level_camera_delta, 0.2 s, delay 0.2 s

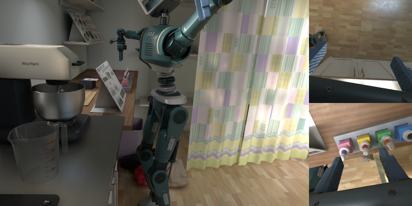R -267 210 1866, 0 100 0, -2 0 100, 62. L 148 -62 728, 32 95 -3, -8 0 -100, 110. Base. Camera 1321, 1 30 96, 100 -5 0

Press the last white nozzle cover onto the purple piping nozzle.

R453446562500500500529 L500500500 B500500500
